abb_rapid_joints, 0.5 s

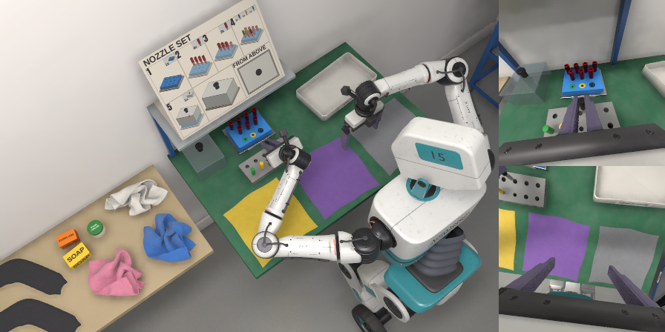R joints 128 16 -92 92 -54 97 -103, 371 -24 175, 0 0 -100, 0 -100 0, 128. L joints 82 54 -67 118 50 -83 60, 586 233 105, 76 0 -65, 0 -100 0, 14. Torso joints 197. Base. Camera -244 720 1763, 42 -20 -88, -58 -81 -9
T_ROB_R: MoveAbsJ [127.6,16.4,-92.2,92.2,-53.5,96.8,-102.7], vmax, fine, tool0;
T_ROB_R: g_MoveTo 128.0;
T_ROB_L: MoveAbsJ [82.4,54.0,-66.8,118.5,50.3,-82.7,60.3], vmax, fine, tool0;
T_ROB_L: g_MoveTo 13.7;
Set_torso [196.9];
Set_base [0.0,0.0,0.0];

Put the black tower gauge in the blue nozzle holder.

T_ROB_R: MoveAbsJ [127.8,16.3,-92.0,91.8,-53.3,97.2,-102.8], vmax, fine, tool0;
T_ROB_L: MoveAbsJ [85.0,40.2,-70.5,97.7,47.1,-77.2,55.2], vmax, fine, tool0;
T_ROB_L: g_MoveTo 8.8;
Set_torso [194.3];
